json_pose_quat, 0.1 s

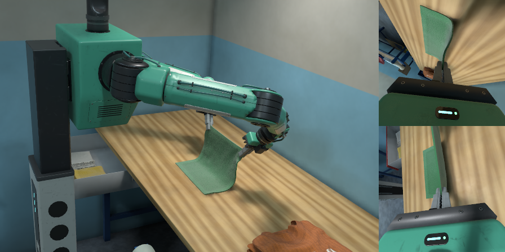R 603 -141 958, -25 58 -77, 95 0 -30, 3. L 606 130 965, -24 -61 -75, 95 -1 -30, 3. Base. Camera -367 -1408 1696, 46 81 -37, 88 -47 6
{"right": {"position": [0.603, -0.141, 0.958], "rotation": [0.317, -0.698, -0.633, -0.111], "gripper": 0.003}, "left": {"position": [0.606, 0.130, 0.965], "rotation": [0.126, 0.630, 0.692, -0.330], "gripper": 0.003}, "base": [0.000, 0.000, 0.000]}

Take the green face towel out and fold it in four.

{"right": {"position": [0.619, -0.141, 0.934], "rotation": [0.312, -0.697, -0.635, -0.117], "gripper": 0.001}, "left": {"position": [0.623, 0.130, 0.942], "rotation": [0.132, 0.633, 0.691, -0.324], "gripper": 0.000}}
